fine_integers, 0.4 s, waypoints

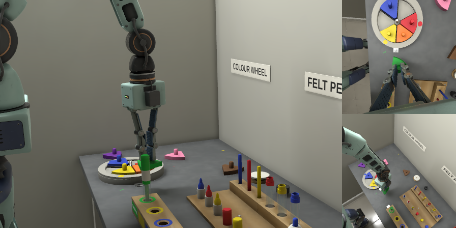R 376 71 900, 0 0 -100, 95 33 0, 12. Base. Camera 119 -1057 1239, 27 94 -20, 96 -29 -5
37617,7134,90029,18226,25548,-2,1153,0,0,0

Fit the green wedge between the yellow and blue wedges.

35602,10867,90029,9772,29856,110,77,-15,-3,1
